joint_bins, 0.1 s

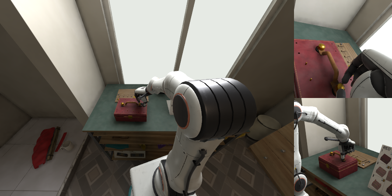R joints 9 1 124 36 32 -72, 583 9 122, 3 3 -100, 94 35 4, 8, tips 26 46 154, 25 86 158, 9 64 99, -14 59 88, -31 57 80. Torso joints 496. Base. Camera 21 131 709, 70 -22 -67, -30 -95 0

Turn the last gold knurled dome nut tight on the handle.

128 128 128 128 128 128 22 124 129 128 131 127 128 128 128 128 128 128 128 128 128 128 128 128 128 128
